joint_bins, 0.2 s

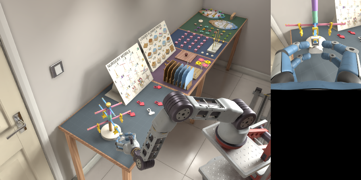R joints 7 59 104 83 -72 73, 815 -304 888, 9 -96 -26, -100 -9 0, 29, tips 18 -22 131, 18 22 131, -18 22 130, -18 -22 131. Torso joints 441. Base. Camera 1164 559 2047, -34 -68 -64, -89 45 0

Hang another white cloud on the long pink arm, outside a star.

124 116 145 120 137 131 58 128 128 128 128 128 128 128 128 128 128 128 128 128 128 128 128
